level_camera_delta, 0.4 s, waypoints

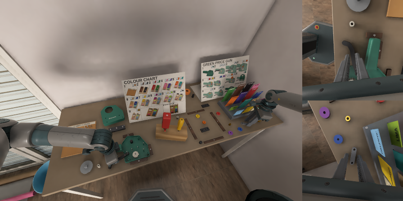R 658 741 444, 0 100 0, 23 0 97, 27. L -196 735 209, 0 100 0, -44 0 90, 18. Base. Camera 769, 0 76 66, 100 0 0

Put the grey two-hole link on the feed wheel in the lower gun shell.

R499512502500500500500 L500448501500500500500 B500500500
